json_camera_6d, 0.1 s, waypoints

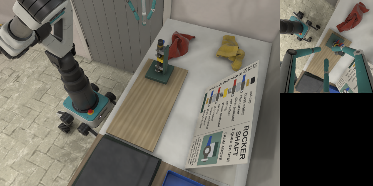R 15 -318 933, 5 56 83, 90 32 -28, 38, tips 0 -25 199, 22 13 200, -22 13 199. Camera 937, -5 -56 -83
{"arm": {"position": [0.015, -0.318, 0.933], "rotation": [0.423, -0.764, 0.487, 0.905, 0.324, -0.276], "gripper": 0.038, "thumb": [0.000, -0.025, 0.199], "index": [0.022, 0.013, 0.200], "middle": [-0.022, 0.013, 0.199]}}

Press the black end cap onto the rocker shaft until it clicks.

{"done": true}
